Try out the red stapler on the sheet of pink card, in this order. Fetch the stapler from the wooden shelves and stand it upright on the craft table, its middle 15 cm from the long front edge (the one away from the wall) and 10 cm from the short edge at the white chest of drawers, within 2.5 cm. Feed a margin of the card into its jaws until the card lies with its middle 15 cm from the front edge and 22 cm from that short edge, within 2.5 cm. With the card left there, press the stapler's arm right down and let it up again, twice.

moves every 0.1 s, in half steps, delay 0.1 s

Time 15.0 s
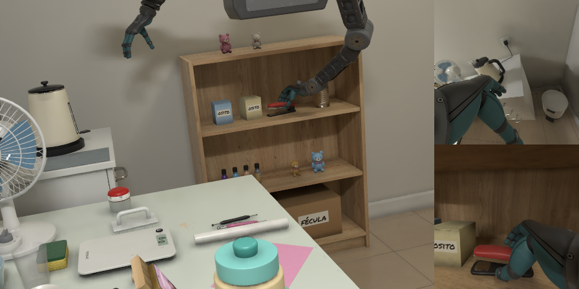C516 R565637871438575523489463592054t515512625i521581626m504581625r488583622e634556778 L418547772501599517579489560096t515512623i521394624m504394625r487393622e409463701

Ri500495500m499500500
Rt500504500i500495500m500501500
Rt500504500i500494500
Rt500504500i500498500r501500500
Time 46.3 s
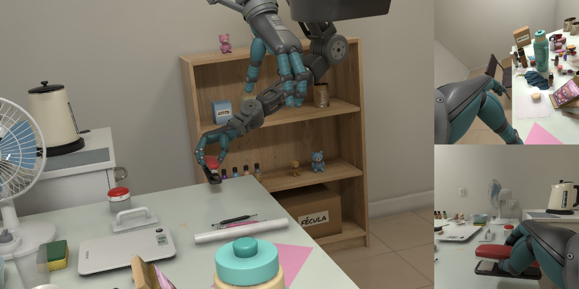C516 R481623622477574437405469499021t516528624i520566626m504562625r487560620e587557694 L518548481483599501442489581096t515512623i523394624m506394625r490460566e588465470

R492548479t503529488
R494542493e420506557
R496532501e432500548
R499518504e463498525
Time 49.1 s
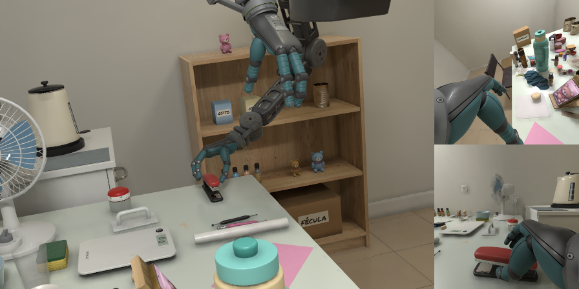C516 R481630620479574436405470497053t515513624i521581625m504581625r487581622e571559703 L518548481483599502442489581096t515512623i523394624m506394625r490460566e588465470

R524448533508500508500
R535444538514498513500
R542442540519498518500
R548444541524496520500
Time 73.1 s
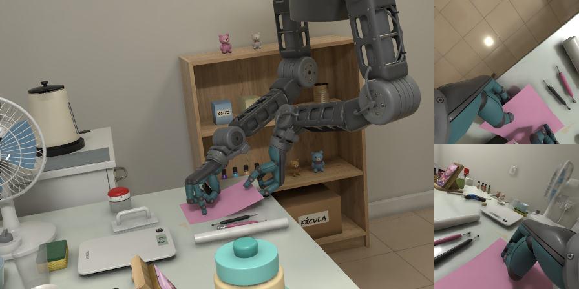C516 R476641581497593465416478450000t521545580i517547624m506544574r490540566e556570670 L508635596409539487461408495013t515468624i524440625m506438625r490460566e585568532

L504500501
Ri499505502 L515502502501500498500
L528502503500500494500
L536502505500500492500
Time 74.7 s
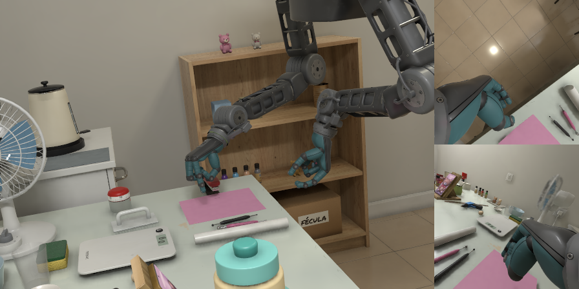C516 R477624584491593465416474453000t521545580i517548625m506544574r490540566e564569673 L539628591412546487455411493025t515473624i524433625m507433625r490460566e603560520

R529474575496524532500
R532490578495526535500
R529494575495524535500
R523498562496520530500
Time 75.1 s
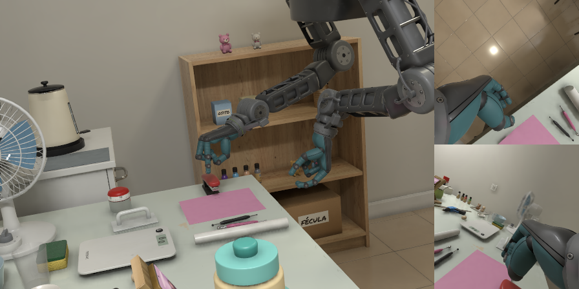C516 R482618598466587465417454468000t521545580i517548625m506544574r490540566e586562673 L540628591412546487455411493025t515473624i524433625m507433625r490460566e603560520

R517498545498516521500
R508500523499510511500
R502500508501504504500
hold
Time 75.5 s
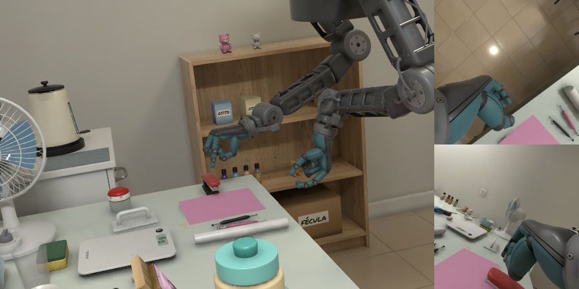C516 R484617606452581467421444476000t521545580i517548625m506544574r490540566e598555667 L540628591412546487455411493025t515473624i524433625m507433625r490460566e603560520

hold
R497516505
R496534509
R495548512e475518513
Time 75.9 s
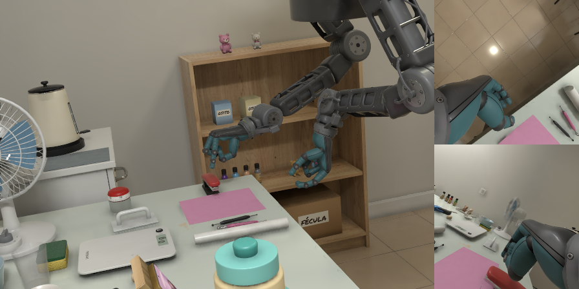C516 R484619607452581468421443476000t521545580i517548625m506544574r490540566e597555667 L540628591412546487455411493025t515473624i524433625m507433625r490460566e603560520

R496556509
R498560507
R499558502e469518507
R501556502e469518508
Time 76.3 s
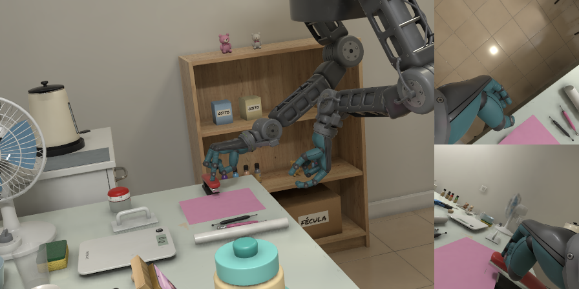C516 R483629608451581467422443476000t521545580i517548624m506544574r490540566e592558668 L540628591412546487455411493025t515473624i524433625m507433625r490460566e603560520

R499552504e471516508
R502544508
hold
Ri501492498
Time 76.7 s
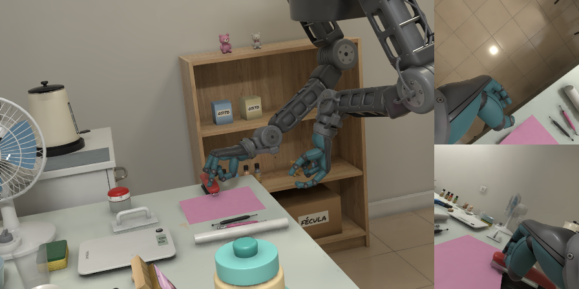C516 R482633608449579466423441477000t521545580i516556627m506544574r490540566e588560670 L540628591412546487455411494025t515473624i524433625m507433625r490460566e603560520

Ri502488497
Ri502485496
Ri502483495
Ri502480494
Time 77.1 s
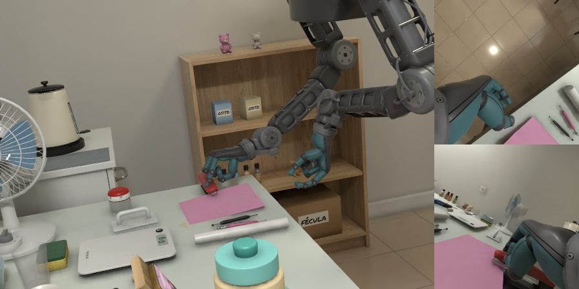C516 R482633607449579466423440477000t521545580i516561628m506544574r490540566e588561670 L539628591412546487455411493025t515473624i524433625m507433625r490460566e603560520

R512534507i503479493
Ri504477493
Ri504475492
Ri503473491
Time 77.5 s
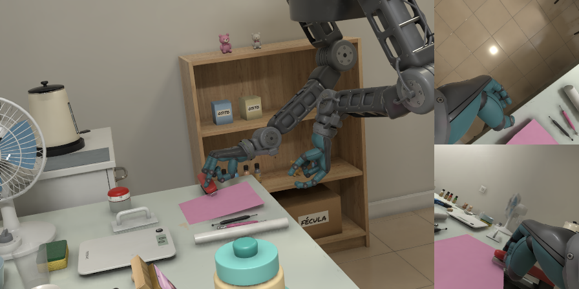C516 R481633608449579466423440477000t521545580i518561628m506544574r490540566e588561670 L539628591412546487455411493025t515473624i524433625m507433625r490460566e603560520

hold
Ri504477491
Ri504483492
Ri504482492
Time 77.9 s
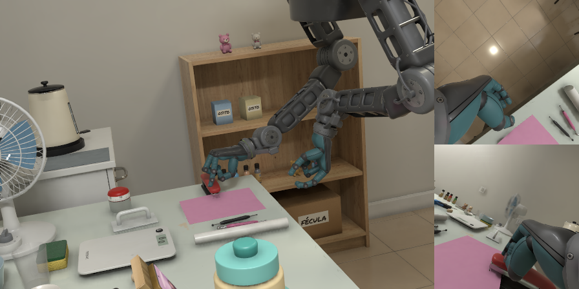C516 R481632607449579466423440478000t521545580i517549625m506544574r490540566e588561670 L539628591412546487455411494025t515473624i524433625m507433625r490460566e603560520

hold
R515536508i504482492
R515522508
R515504508
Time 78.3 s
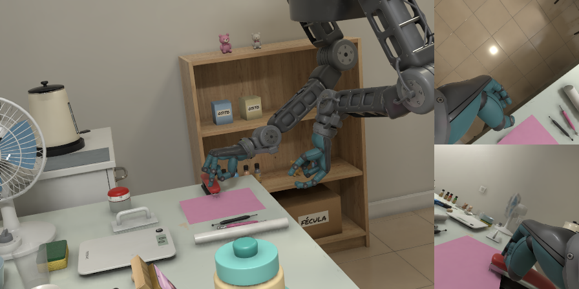C516 R481632607449579466423441477000t521545580i517548625m506544574r490540566e588560670 L539628591412546487455411494025t515473624i524433625m507433625r490460566e603560520

R515478508e518488512
R517458508e526484513
R516456506e527482509
R511466501i503486493e519486503
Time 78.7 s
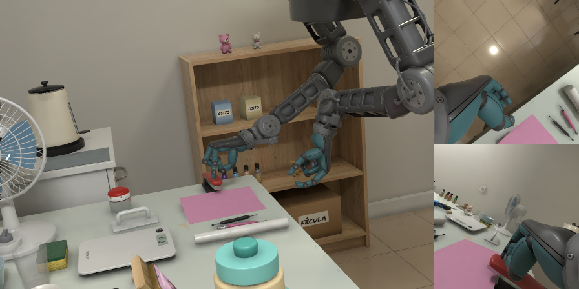C516 R483625609451581468421443476000t521544580i518541622m506544574r490540566e592559672 L540628591412546487455411493025t515473624i524433625m507433625r490460566e603560520

R499486498t500501500i501496498
R499514498i499503501
R500536500i499504502
R502546499
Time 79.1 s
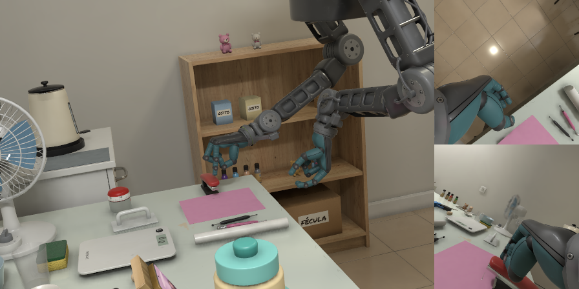C516 R484625609452581468421444476000t521543581i518542622m506544574r490540566e594557672 L540628591412546487455411493025t515473624i524433625m507433625r490460566e603560520

R499548498i499504502
R500550500i500502501
R499550504i499503501
R500548506i499505502
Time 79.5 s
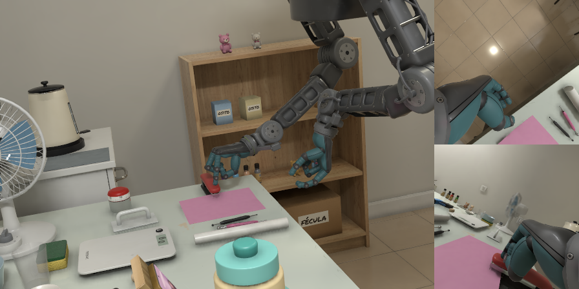C516 R484631608451580467422442477000t521544580i518547624m506544574r490540566e589560673 L540628591412546487455411494025t515473624i524433625m507433625r490460566e603560520

R502546508i499502501
hold
R496542507
Ri500498499
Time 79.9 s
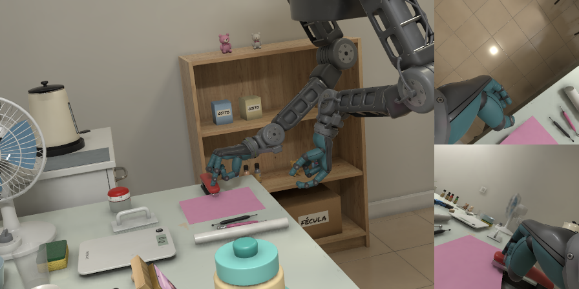C516 R484632608449579466423441477000t521544580i516555627m506544574r490540566e588560674 L540629591412546487455411494025t515473624i524433625m507433625r490460566e603560520

Ri501491498
Ri501488497
Ri502485496
R502526506i502486496
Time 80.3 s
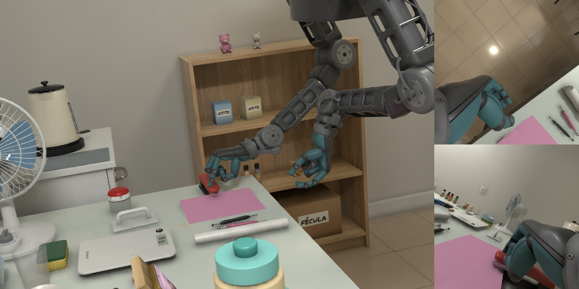C516 R483633608449579466423441477000t521544580i516558627m506544574r490540566e587561674 L540628591412546487455411493025t515473624i524433625m507433625r490460566e603560520

R504514505i502486496
R505494505i502486496
R506466507i502489496
R508446506i502488496
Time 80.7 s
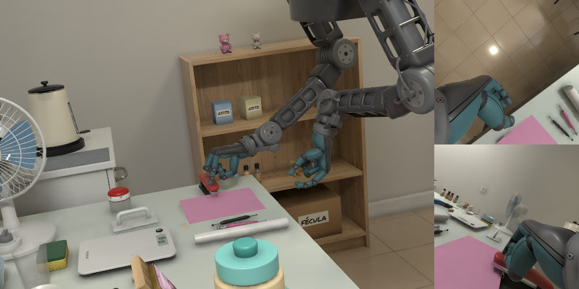C516 R483630608450580467422442477000t521544580i516554626m506544574r490540566e589560673 L539628591412546487455411494025t515473624i524433625m507433625r490460566e603560520

R512438505i502486495
R515430508i501494498
R527432524i499503501
R548440541
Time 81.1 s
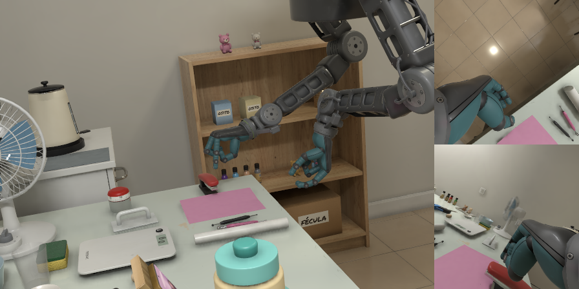C516 R485617610452581467421443476000t521544580i518543623m506544574r490540566e596555672 L540628591412546487455411494025t515473624i524433625m507433625r490460566e603560520

R569452554
R577456562
R580458563i500502501e551424579
R572464557e541426574
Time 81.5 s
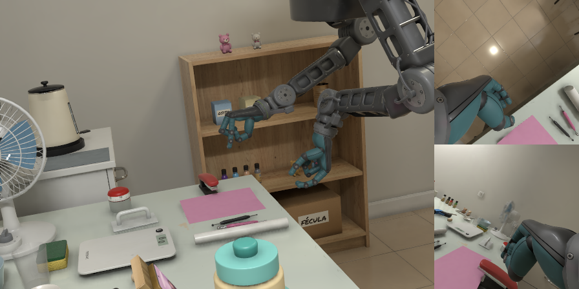C516 R499607621452581467421444476000t521544580i518545623m506544574r490540566e608544682 L540628591412546487455411493025t515473624i524433625m507433625r490460566e603560520

R556472545
R540480533i499502501
R535482528e507460548
R532482525499500502500e482468579
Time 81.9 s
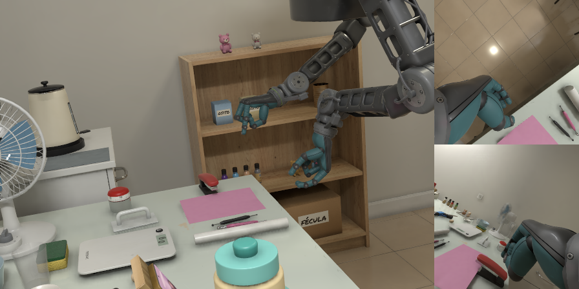C516 R510601629452581467421444476000t521544580i517547624m506544574r490540566e615531694 L540628591412546487455411493025t515473624i524433625m507433625r490460566e603560520

R529486523501500502500e458478603
R522490521e448484597
R514496513e464492558
Re485496523
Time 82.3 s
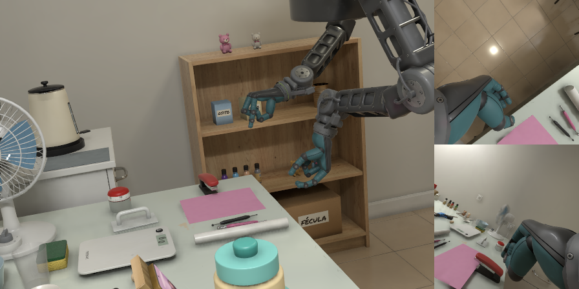C516 R515598634451581467422443476000t521544580i517547624m506544574r490540566e609525711 L540628591412546487455411493025t515473624i524433625m507433625r490460566e603560520

hold
R499502498
hold
hold
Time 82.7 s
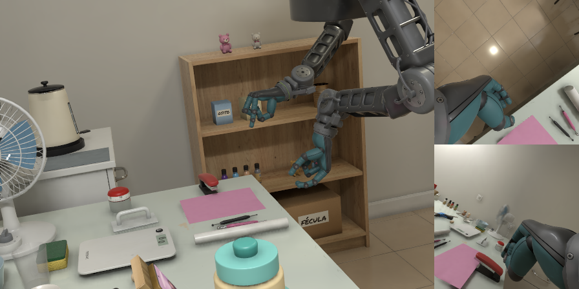C516 R515598634451581467422443476000t521544580i517547624m506544574r490540566e607525714 L540628591412546487455411493025t515473624i524433625m507433625r490460566e603560520

hold
hold
hold
hold
